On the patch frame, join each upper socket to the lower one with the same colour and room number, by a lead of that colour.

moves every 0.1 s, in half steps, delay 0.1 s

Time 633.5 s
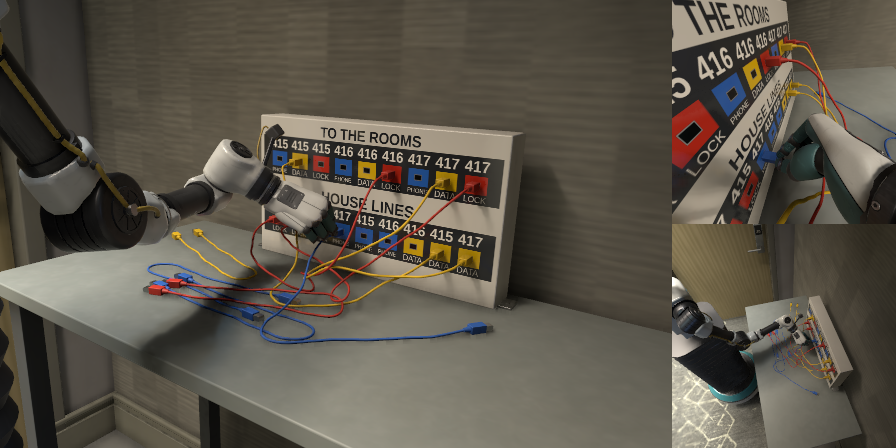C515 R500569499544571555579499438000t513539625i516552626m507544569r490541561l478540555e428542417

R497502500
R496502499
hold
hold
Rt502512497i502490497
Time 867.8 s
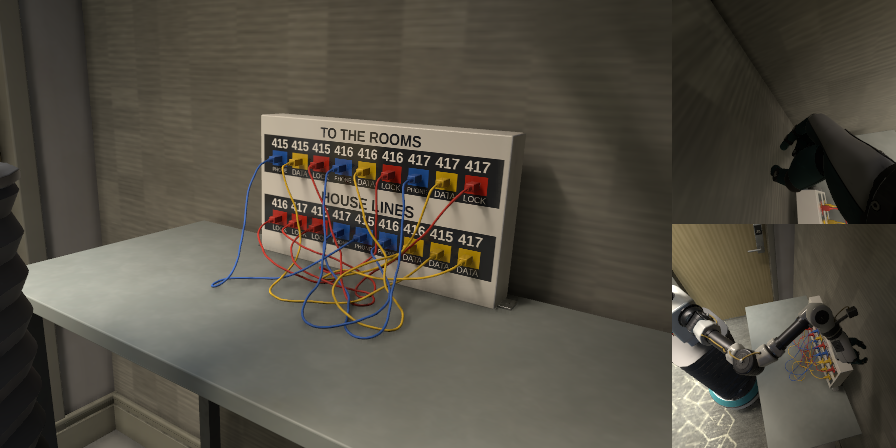C515 R576446458550556566565526429014t515526624i515568625m507543574r490540566l479539559e500459387

done
